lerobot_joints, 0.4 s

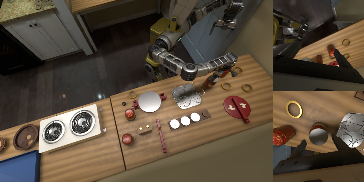R joints 102 12 -99 80 103 -85 -112, 471 -7 144, 0 0 -100, -2 -100 0, 86. L joints 122 63 -86 124 121 -106 -3, 307 230 286, 3 -2 -100, 94 34 2, 110. Torso joints 401. Base. Camera 450 -752 1030, -36 27 -89, 73 68 -9
{"right_j1.pos": 101.9, "right_j2.pos": 11.8, "right_j3.pos": -99.5, "right_j4.pos": 80.2, "right_j5.pos": 102.7, "right_j6.pos": -85.2, "right_j7.pos": -112.1, "right_grip.pos": 78, "left_j1.pos": 122.1, "left_j2.pos": 62.8, "left_j3.pos": -85.9, "left_j4.pos": 124.2, "left_j5.pos": 120.8, "left_j6.pos": -105.7, "left_j7.pos": -3.4, "left_grip.pos": 100, "t1.pos": 401.2, "forward.pos": 0.0, "left.pos": 0.0, "turn_left.pos": 0.0}

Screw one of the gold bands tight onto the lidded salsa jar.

{"right_j1.pos": 104.5, "right_j2.pos": 3.7, "right_j3.pos": -98.2, "right_j4.pos": 61.6, "right_j5.pos": 107.9, "right_j6.pos": -85.9, "right_j7.pos": -92.9, "right_grip.pos": 85, "left_j1.pos": 116.1, "left_j2.pos": 55.5, "left_j3.pos": -79.3, "left_j4.pos": 121.5, "left_j5.pos": 113.9, "left_j6.pos": -92.2, "left_j7.pos": -31.3, "left_grip.pos": 100, "t1.pos": 401.2, "forward.pos": 0.0, "left.pos": 0.0, "turn_left.pos": 0.0}
